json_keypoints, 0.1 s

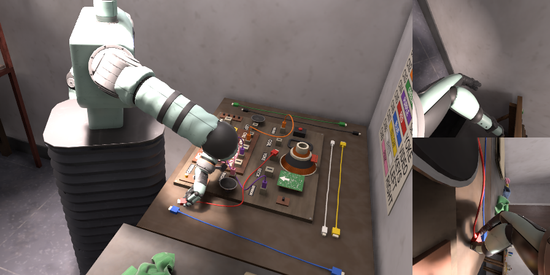R 213 -267 811, -60 8 -80, -14 -99 0, 8, tips 12 25 105, 13 53 106, 5 38 53. L 52 304 710, 94 1 35, -27 -61 75, 81, tips 13 10 103, 18 -89 104, 3 -90 105. Base. Camera 96 -1063 1613, 18 81 -56, 98 -18 4
{"right": {"points": [285.2, -277.5, 907.1, 215.4, -253.7, 811.5, 211.4, -281.3, 811.5], "thumb": [12.2, 25.2, 104.9], "index": [12.6, 53.4, 105.8], "middle": [5.3, 38.1, 52.8]}, "left": {"points": [-60.4, 302.5, 668.0, 38.6, 273.1, 747.2, 65.6, 334.5, 672.3], "thumb": [12.7, 10.4, 103.3], "index": [17.8, -89.1, 104.2], "middle": [3.4, -89.6, 105.2]}, "base": [0.0, 0.0, 0.000]}

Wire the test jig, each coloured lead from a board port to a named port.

{"right": {"points": [285.1, -278.1, 905.6, 214.9, -257.8, 809.9, 212.0, -278.2, 809.9], "thumb": [15.2, 38.2, 100.9], "index": [14.6, 40.4, 101.9], "middle": [5.2, 38.2, 52.8]}, "left": {"points": [-60.2, 302.3, 668.2, 38.8, 272.9, 747.4, 65.9, 334.3, 672.4], "thumb": [12.7, 10.2, 103.3], "index": [17.8, -89.0, 104.3], "middle": [3.4, -89.4, 105.3]}}
